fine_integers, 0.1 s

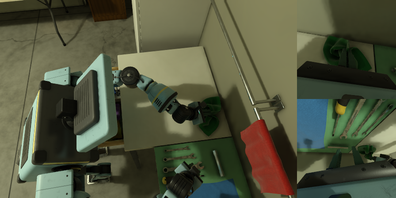R 645 -258 237, 51 31 -80, -52 85 0, 33. L 802 15 207, 83 13 -55, 4 -98 -17, 3. Base. Camera 425 -345 1212, 6 44 -90, 99 -16 -1
64532,-25780,23694,-6783,24222,2262,3320,80234,1458,20724,-26201,735,-13986,283,0,0,0

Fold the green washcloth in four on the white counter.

65230,-25180,23493,-6774,24211,2250,3320,80043,1878,21241,-26950,-942,-14254,50,2,-1,0
